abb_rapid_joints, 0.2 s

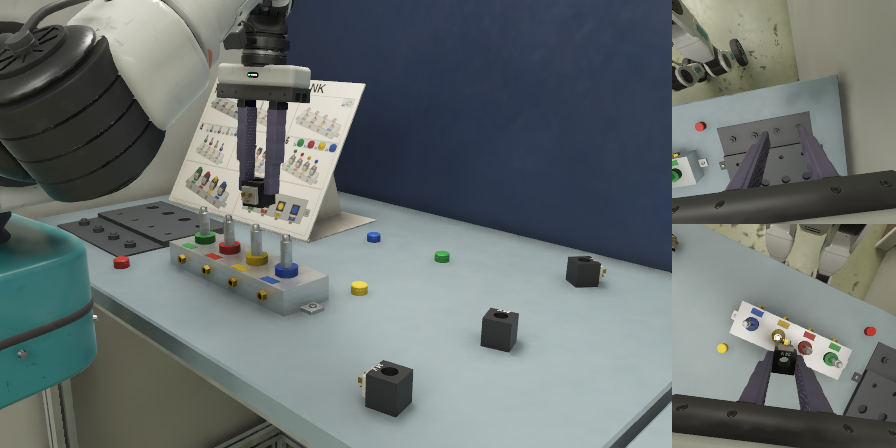R joints 124 -1 -124 69 -40 80 45, 470 2 131, -12 -2 -99, -12 99 0, 33. L joints 109 74 -94 100 98 -104 -164, 420 421 136, 0 0 -100, 19 98 0, 46. Torso joints 356. Base. Camera -188 -635 339, 77 58 -28, 60 -80 1
T_ROB_R: MoveAbsJ [123.6,-0.7,-124.5,69.4,-40.0,80.4,45.4], vmax, fine, tool0;
T_ROB_R: g_MoveTo 33.3;
T_ROB_L: MoveAbsJ [109.3,73.7,-93.9,99.6,97.8,-103.6,-164.2], vmax, fine, tool0;
T_ROB_L: g_MoveTo 46.2;
Set_torso [355.6];
Set_base [0.0,0.0,0.0];

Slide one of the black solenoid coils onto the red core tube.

T_ROB_R: MoveAbsJ [124.5,-4.8,-124.5,68.6,-36.6,78.2,59.2], vmax, fine, tool0;
T_ROB_R: g_MoveTo 0.0;
